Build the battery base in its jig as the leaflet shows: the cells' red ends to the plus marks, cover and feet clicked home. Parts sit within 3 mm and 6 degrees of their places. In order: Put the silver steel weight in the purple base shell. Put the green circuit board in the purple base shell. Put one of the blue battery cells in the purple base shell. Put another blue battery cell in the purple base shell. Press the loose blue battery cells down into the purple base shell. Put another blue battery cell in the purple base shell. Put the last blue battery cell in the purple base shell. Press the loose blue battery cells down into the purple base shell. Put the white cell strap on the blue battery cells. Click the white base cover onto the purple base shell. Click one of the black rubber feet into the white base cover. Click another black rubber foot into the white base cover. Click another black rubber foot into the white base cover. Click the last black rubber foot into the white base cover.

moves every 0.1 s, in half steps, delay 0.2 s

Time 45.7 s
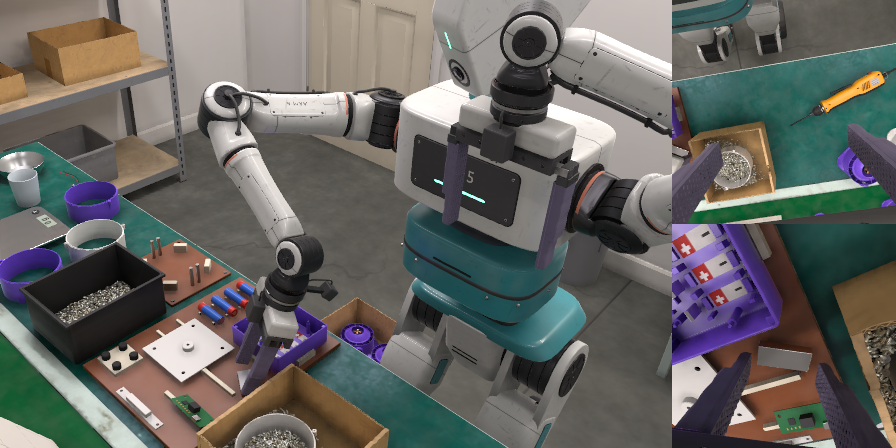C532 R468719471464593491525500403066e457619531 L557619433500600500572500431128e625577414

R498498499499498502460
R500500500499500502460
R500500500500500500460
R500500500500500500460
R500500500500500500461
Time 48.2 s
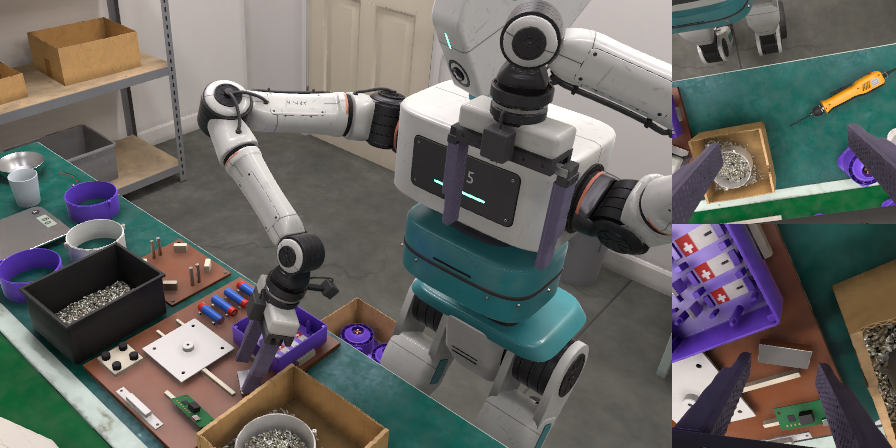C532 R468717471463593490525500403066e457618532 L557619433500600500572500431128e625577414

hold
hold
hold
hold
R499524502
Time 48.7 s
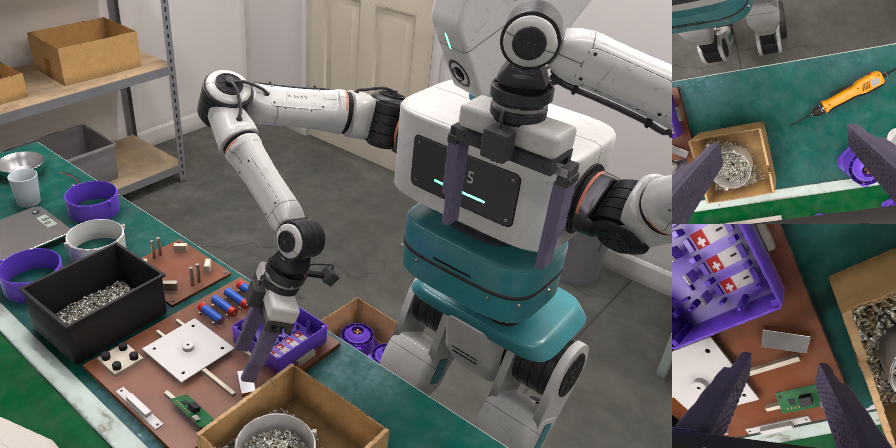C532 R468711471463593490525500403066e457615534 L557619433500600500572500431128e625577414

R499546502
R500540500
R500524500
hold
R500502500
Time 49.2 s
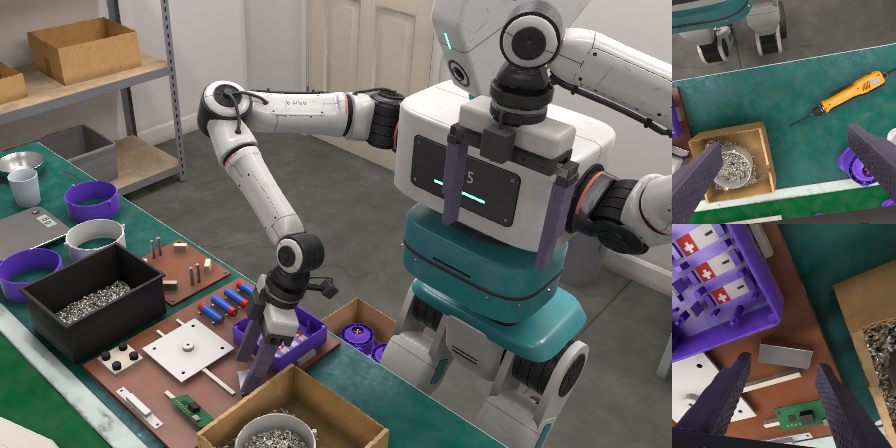C532 R468719471463593491525500403066e457619532 L557619433500600500572500431128e625577414

hold
R500500500498500499460
R500500500499500497460
R500500500501500498460
R500500500500500500460
R500500500499500502460
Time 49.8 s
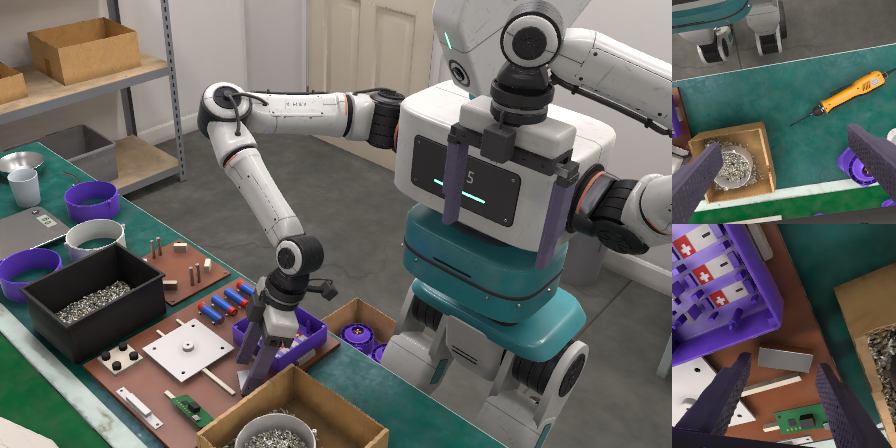C532 R468720471464593490525500403063e457620532 L557619434500600500572500431128e625577414

R500500500
hold
hold
hold
hold
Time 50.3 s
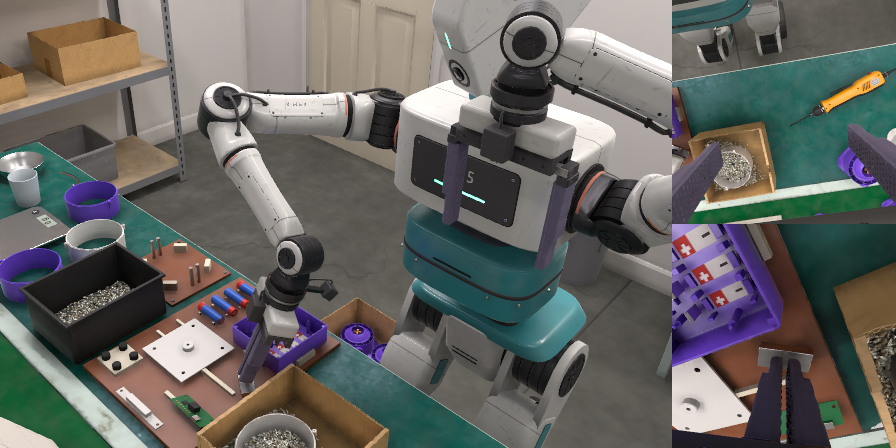C532 R468720471464593490525500403000e457620532 L557619433500600500572500431128e625577414

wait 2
R500500500500500500540
R500500500500500500540
R500500500500500500540
R500500500500500500540
R500500500500500500540
R500500500500500500536
hold
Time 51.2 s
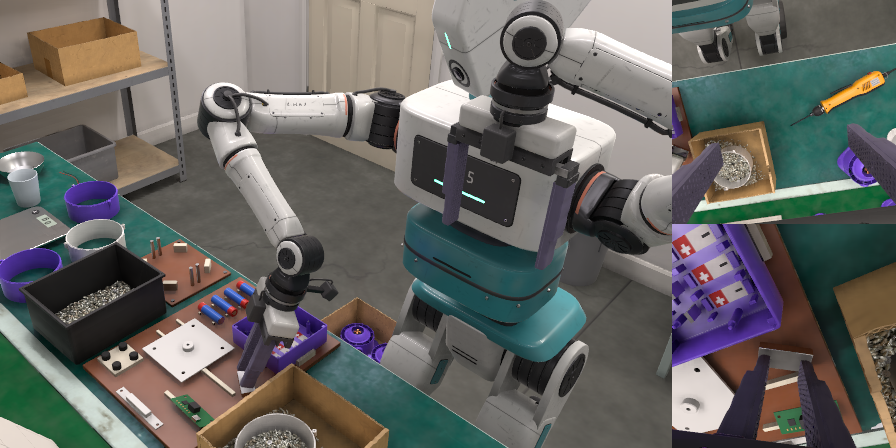C532 R468720471464593490525500403040e457620532 L557619433500600500572500431128e625577414

hold
R500492500
R500478500
R500466500
R500462500e505470507
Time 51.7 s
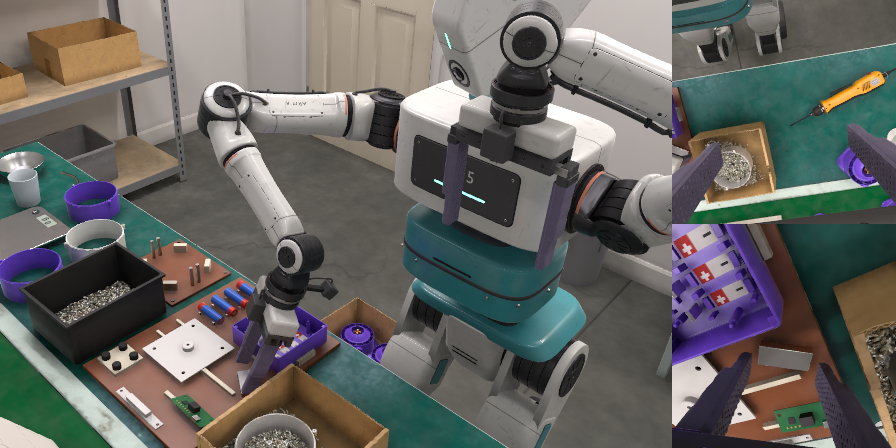C532 R468719471464593490525500403066e457619532 L557619433500600500572500431128e625577414

R500470500e504476505
R500486500
hold
hold
R500500500
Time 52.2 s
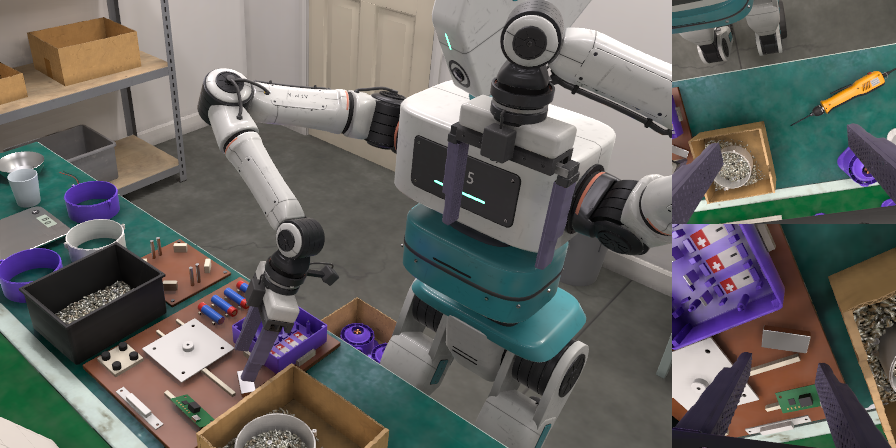C532 R468711471464593490525499403066e457614534 L557619434500600500572500431128e625577414

R500512500
R500536500503500499500
R500544500
R500532500
R500516500
R502506501
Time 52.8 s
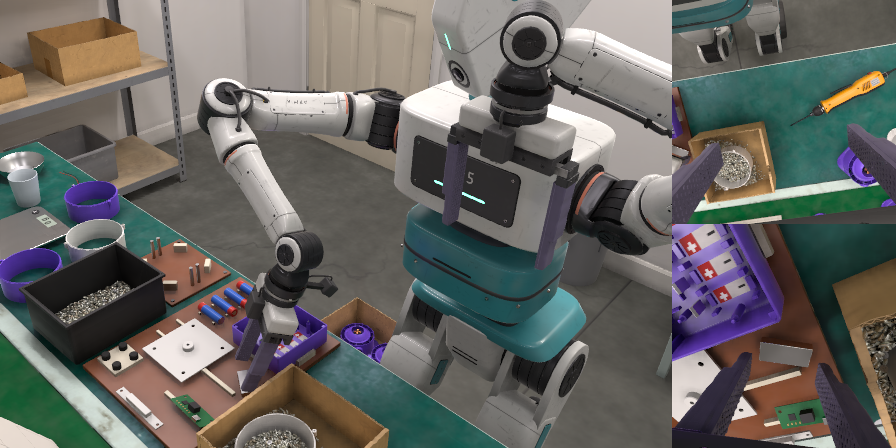C532 R468717471464593491525501403066e457618532 L557619433500600500572500431128e625577414

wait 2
R500500500500500500460
R500500500500500500460
R500500500500500500460
hold
R500500500500500500460
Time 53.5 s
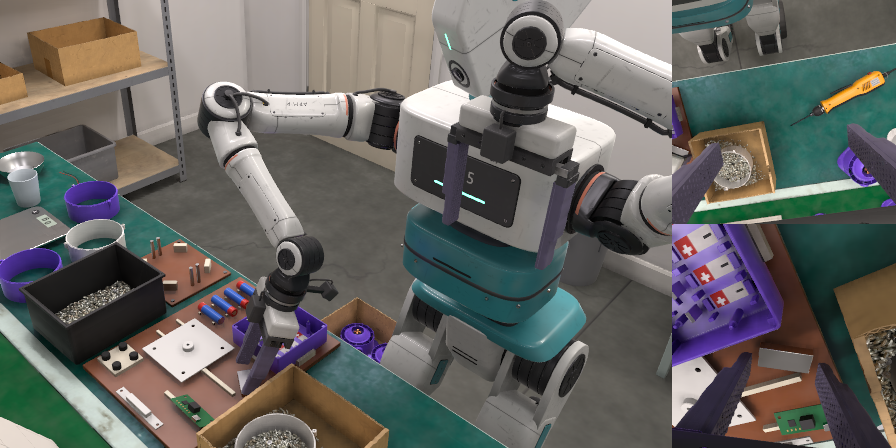C532 R468720471464593491525501403066e457619531 L557619433500600500572500431128e625577414

R500500500500502500460
hold
hold
hold
hold
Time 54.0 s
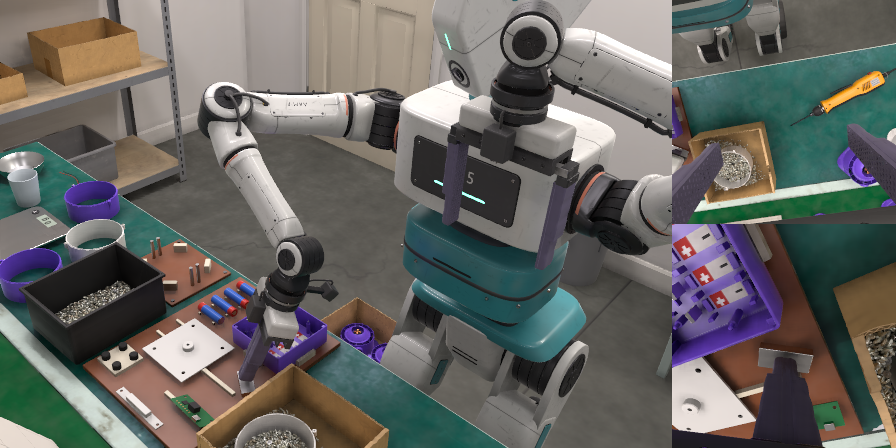C532 R468720471464593492524501403000e457619531 L557619433500600500572500431128e625577414

R500500500500498500540
R500500500500498500540
R498500499500500500540
R498500499500500500540
R500500500500500500540
R502500501500500500525
hold
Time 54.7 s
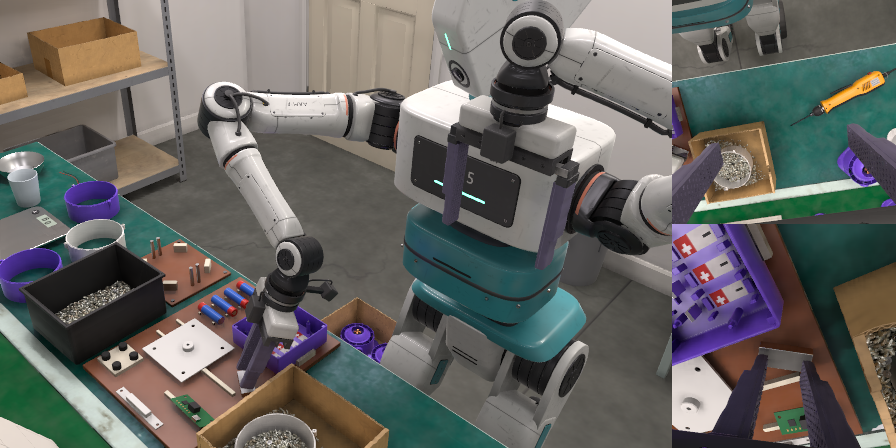C532 R468720471464593491525501403034e457619531 L557619433500600500572500431128e625577414

hold
R500492500
R500478500
R500466500
R498462499
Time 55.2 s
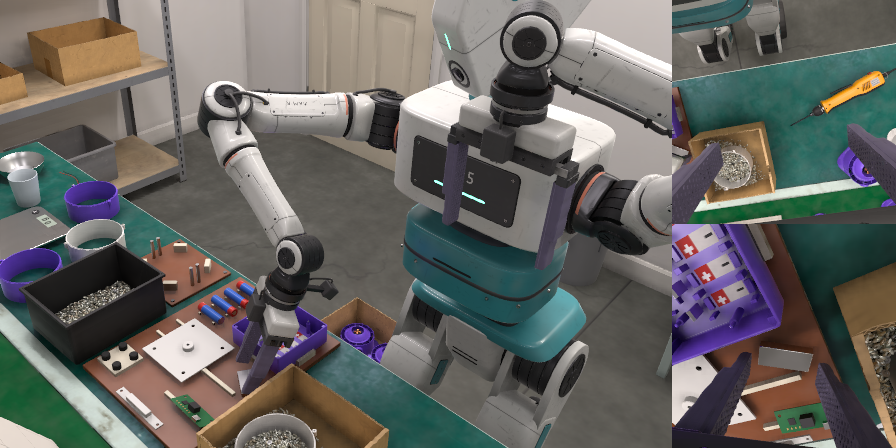C532 R468719471464593491525501403066e457619531 L557619433500600500572500431128e625577414

R500470500
R500486500
hold
hold
hold
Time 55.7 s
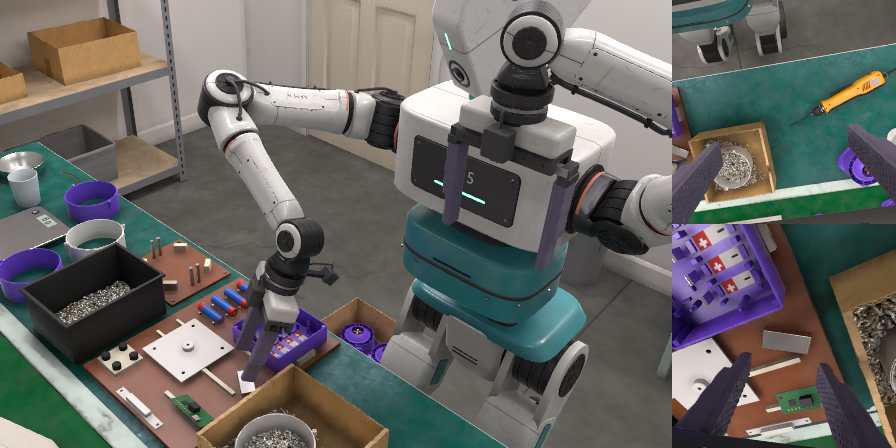C532 R468711471464593491525501403066e457614534 L557619433500600500572500431128e625577414

R500524500
R500546500497500501500
R500542500
R500524500
R501510498
hold
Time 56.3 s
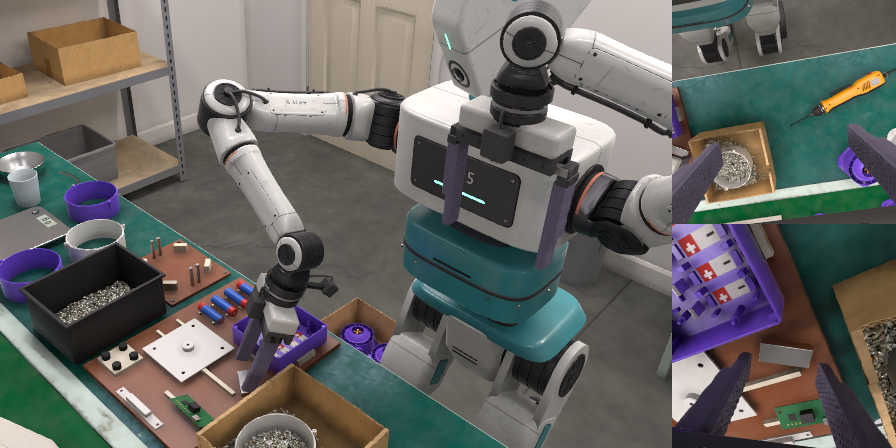C532 R468718471464593491525500403066e457619532 L557619433500600500572500431128e625577414

hold
R500500500500500500460
R500500500500500500460
R500500500500500500460
hold
R500500500500500500460
R500500500500500500460
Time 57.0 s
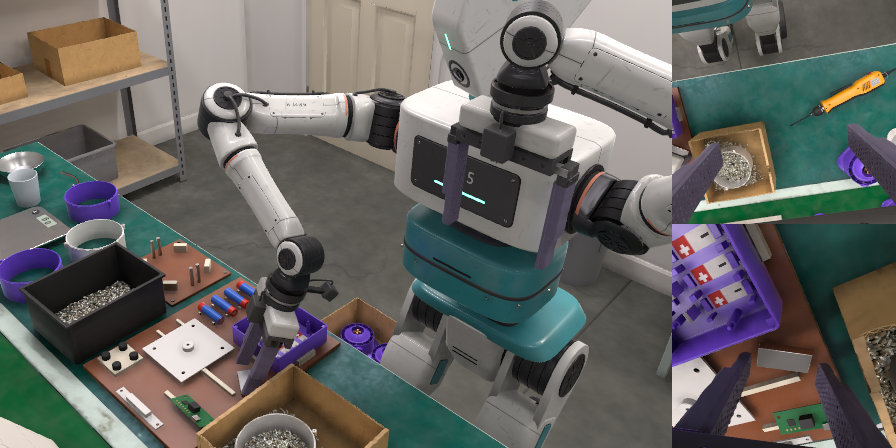C532 R468720471464593490525500403065e457620532 L557619433500600500572500431128e625577414

R500500500500500500474
hold
hold
hold
hold
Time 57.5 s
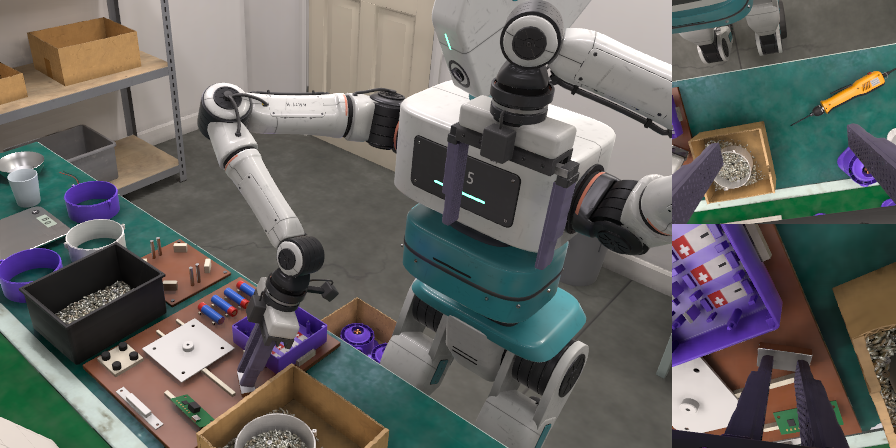C532 R468720471464593490525500403012e457620532 L557619433500600500572500431128e625577414

hold
R500500500500500500540
R500500500500500500540
R500500500500500500540
R500500500500500500540
R500498500500500500540
R500498500500500500530
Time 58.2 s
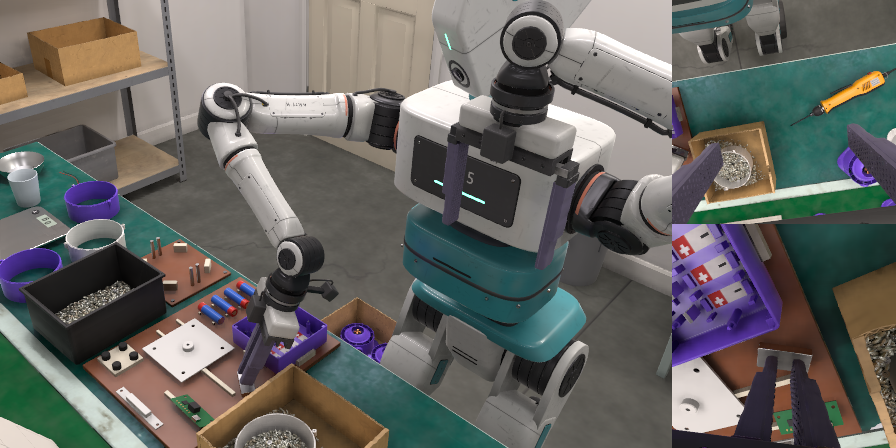C532 R468720471464593490525500403025e457620532 L557619433500600500572500431128e625577414

R500500500
hold
R500494500
R500478500
R500466500e503474506
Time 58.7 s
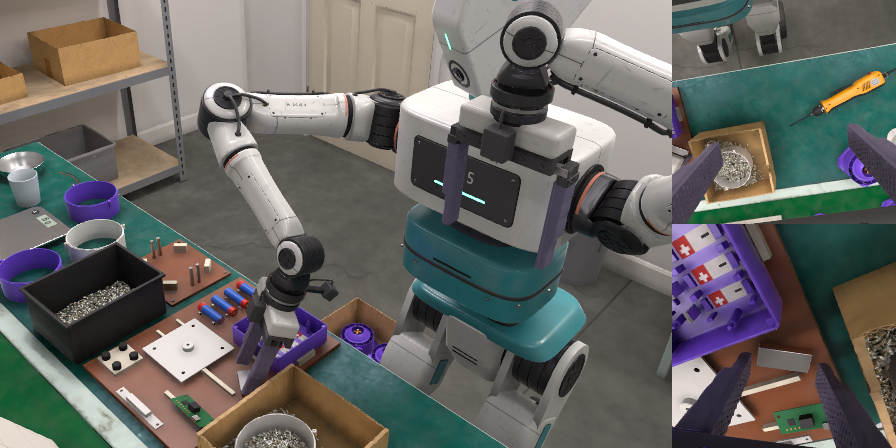C532 R468719471464593490525500403066e457620532 L557619433500600500572500431128e625577414

R499462502
R500470500
R500486500
hold
hold
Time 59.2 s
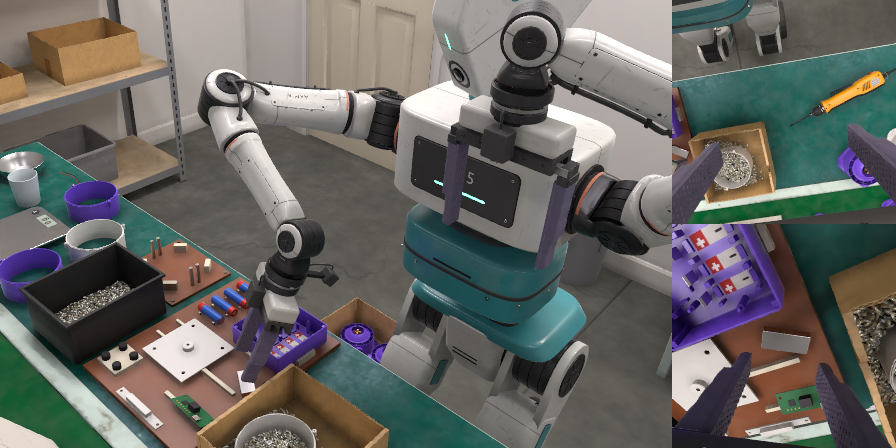C532 R468711471464593490525499403066e457614534 L557619434500600500572500431128e625577414

R492526498
R486550497502502501500
R489552499
R498536499
R500518500
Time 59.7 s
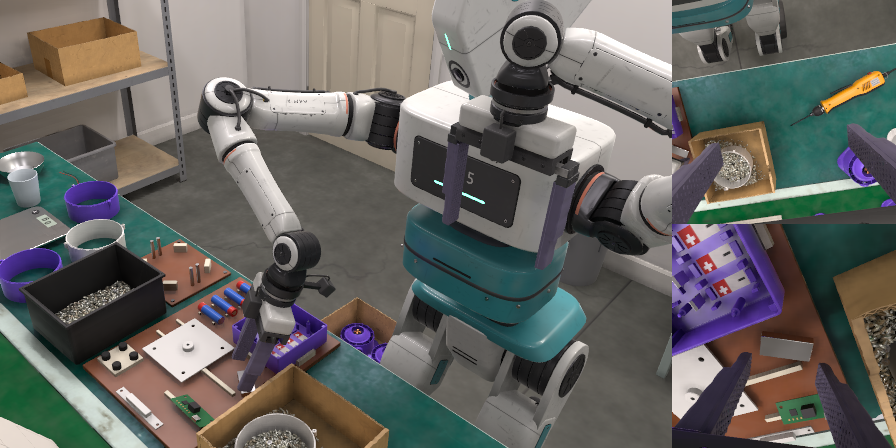C532 R466718471463593492524501403066e457617532 L557619433500600500572500431128e625577414

hold
hold
R502500501500500500460
R502500501500500500460
R500500500500500500460
hold
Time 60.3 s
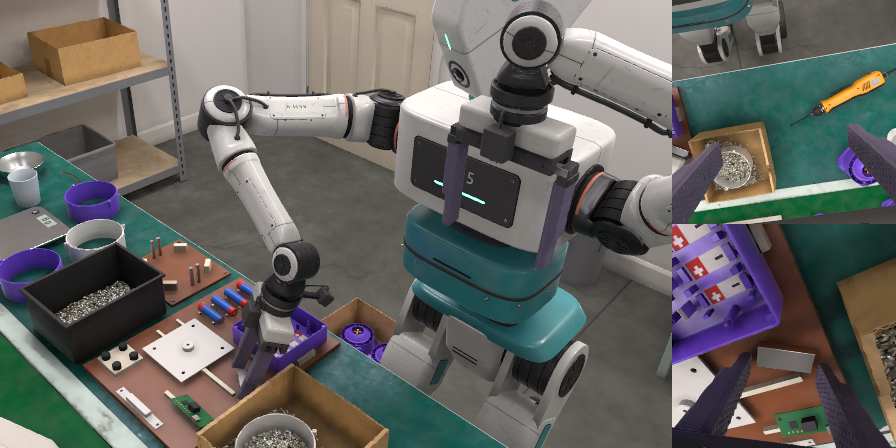C532 R466722471463593491524501403066e457620531 L557619433500600500572500431128e625577414

R500500500500500500460
R500500500500500500490
R500500500500500500490
R500500500500500500490
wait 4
R500468500
R502436505500504500500
R504426534500532500500
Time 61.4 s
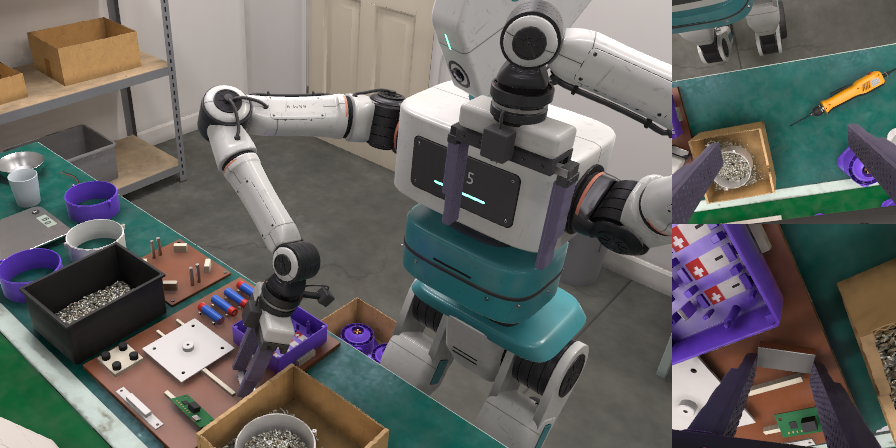C532 R466722471463593491524501403055e457620531 L557619433500600500572500431128e625577414

R508436571500564500500e502464524
R515462600500578500500e499476530
R520490619500584500500e495494538
R523508623502586501500
R522518616502580501500
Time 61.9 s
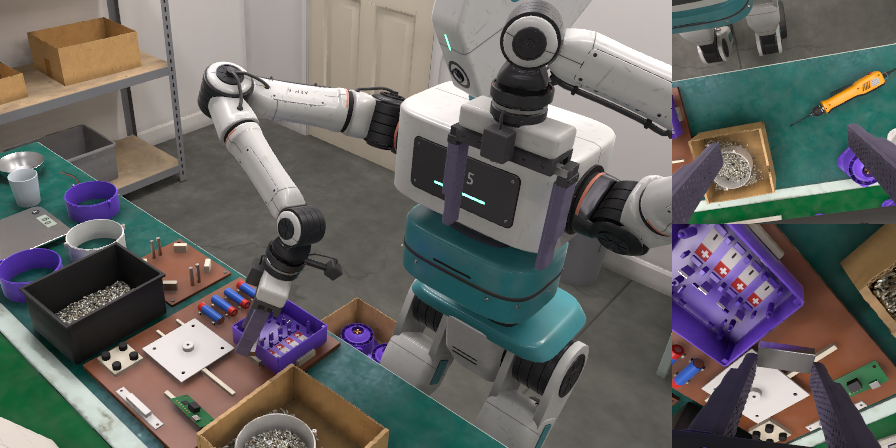C532 R468706484463593505485500401055e457612538 L557619433500600500572500431128e625578414

R515534575502556501500
R506544533503530499500
R501532510501512498500
R502510501
hold
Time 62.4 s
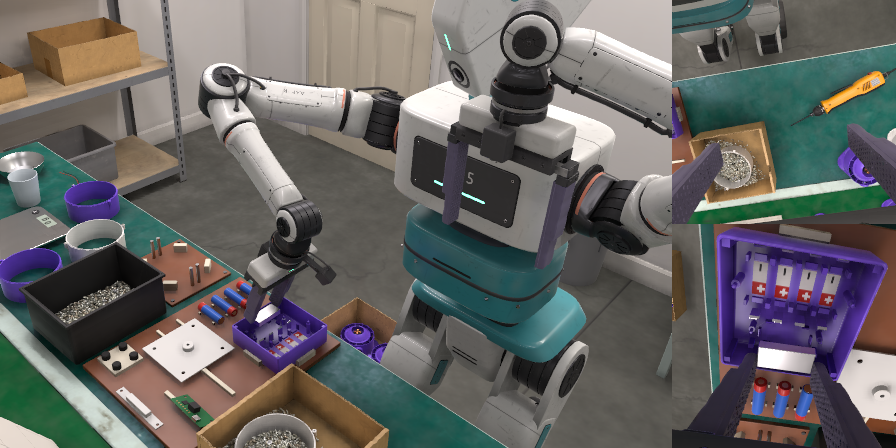C532 R473713508472592526432500427055e455617547 L557619434500600500572500431128e625578414

hold
R501516498
R500530500
R500528500
R500520500499498502500
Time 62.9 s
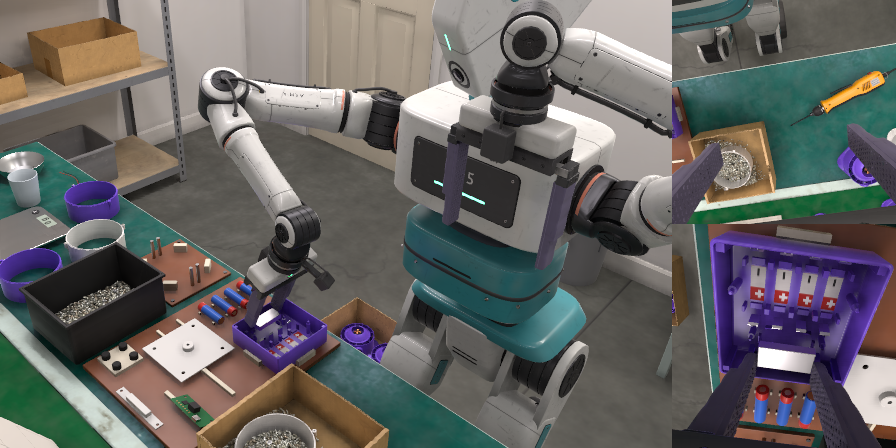C532 R473716508473593526431500428055e454619546 L557619433500600500572500431128e625578414

R500510500
R500502500500500500500
hold
hold
R500500500500500500515
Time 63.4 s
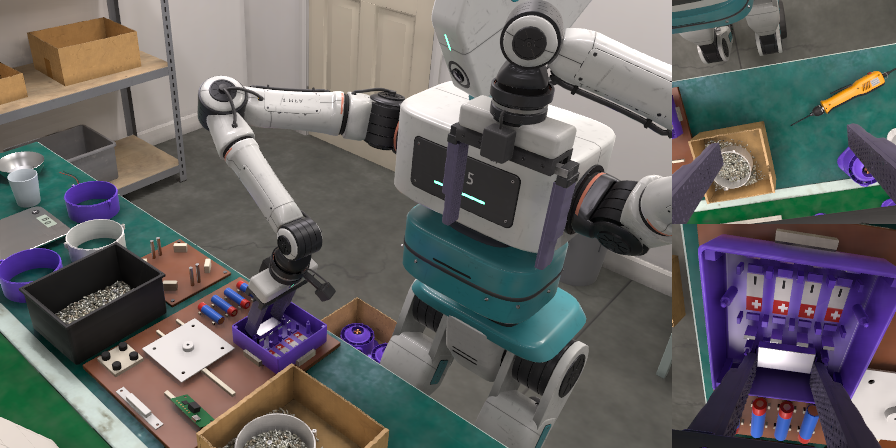C532 R473720508472593526432499427055e454621545 L557619433500600500572500431128e625578414

R500500500500500500506
hold
hold
R501494498
R499470497
R495446488496500500463
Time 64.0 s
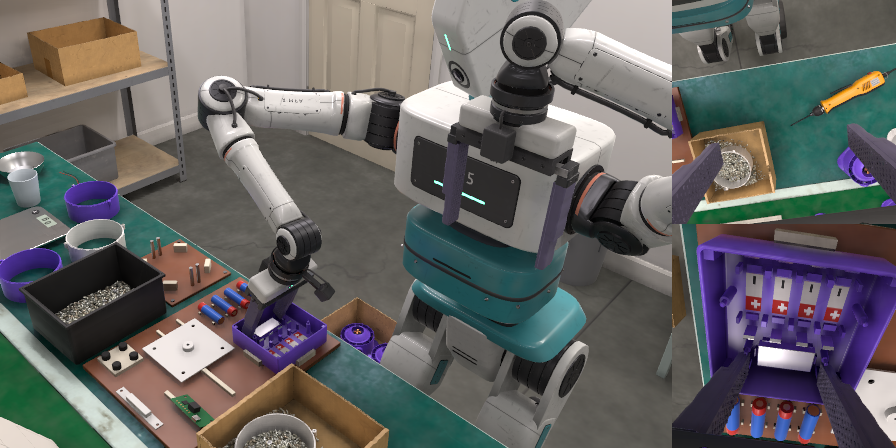C532 R473720508472593526431500427069e454621545 L557619433500600500572500431128e625578414

R480450454485498498500e503470523
R464468418475498500500e502478513
R454488398470498499500e500496500
R452500390469498498500e498506495
R451506387468498500500
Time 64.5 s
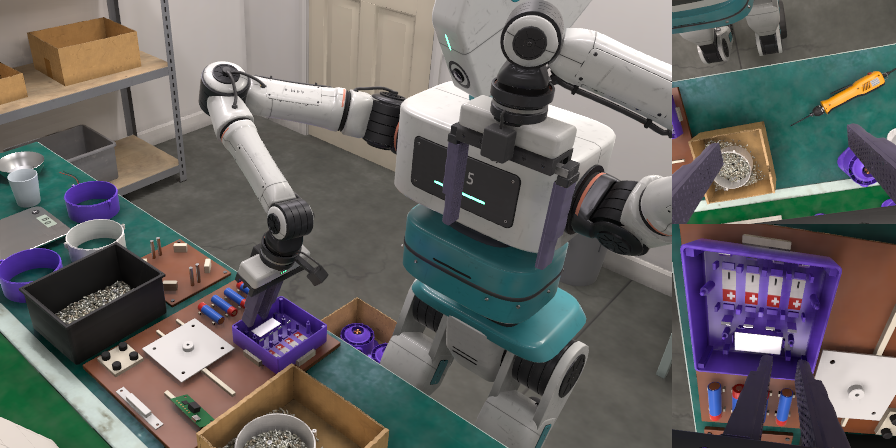C532 R469710498472595515432492427024e455616548 L557619434500600500572500431128e625578414

R449504386466498499500
R452504390467498498500
R455506397469498498500
R467518424477498501500
R482528455484498500500
